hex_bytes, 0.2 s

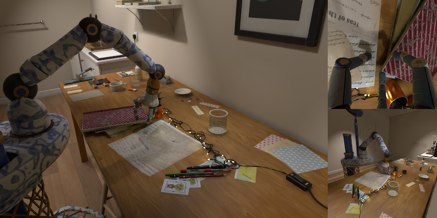R -115 552 1093, -28 96 4, -29 -13 95, 58, tips 0 -37 147, 32 18 147, -33 18 147. Camera 1349, -2 42 91, 100 4 0

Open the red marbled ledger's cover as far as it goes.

7FF81175080080080099480080080080080080080880C7F8
